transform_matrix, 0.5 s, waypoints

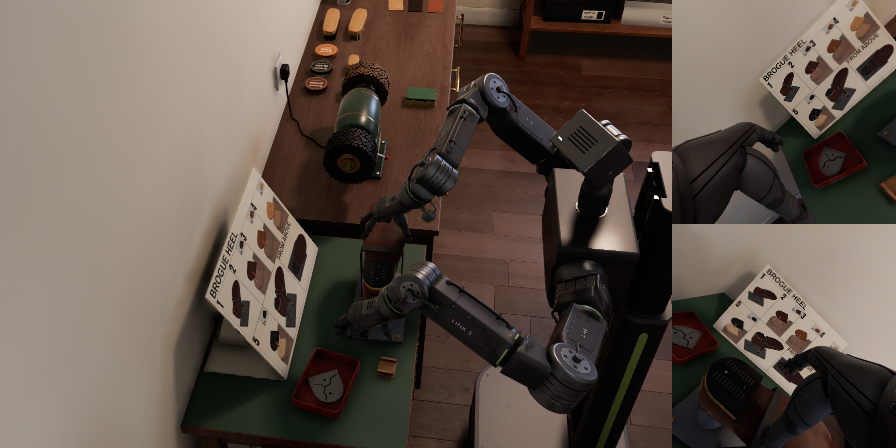R 493 93 251, 1 0 -100, 100 0 1, 81, tips 12 -10 103, 20 89 104, 5 90 106, -8 34 56, -18 33 51. L 507 367 245, 0 0 -100, -100 1 0, 81, tips 13 8 104, 20 -87 105, 5 -87 105, -9 -34 55, -18 -33 50. Base. Camera 399 1323 1461, 12 -71 -69, -99 -14 -2
right matrix: 0.001 1.000 0.007 0.493 1.000 -0.001 0.002 0.093 0.002 0.007 -1.000 0.251; gripper: 0.081; thumb: 0.012 -0.010 0.103; index: 0.020 0.089 0.104; middle: 0.005 0.090 0.106; ring: -0.008 0.034 0.056; little: -0.018 0.033 0.051
left matrix: -0.008 -1.000 0.000 0.507 -1.000 0.008 -0.001 0.367 0.001 0.000 -1.000 0.245; gripper: 0.081; thumb: 0.013 0.008 0.104; index: 0.020 -0.087 0.105; middle: 0.005 -0.087 0.105; ring: -0.009 -0.034 0.055; little: -0.018 -0.033 0.050
base: 0.000 0.000 0.000

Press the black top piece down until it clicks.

right matrix: 0.003 1.000 0.003 0.479 1.000 -0.003 0.000 0.033 0.000 0.003 -1.000 0.267; middle: 0.005 0.089 0.105
left matrix: -0.008 -1.000 0.000 0.506 -1.000 0.008 0.001 0.367 -0.001 0.000 -1.000 0.245; thumb: 0.013 0.007 0.104; ring: -0.009 -0.034 0.054
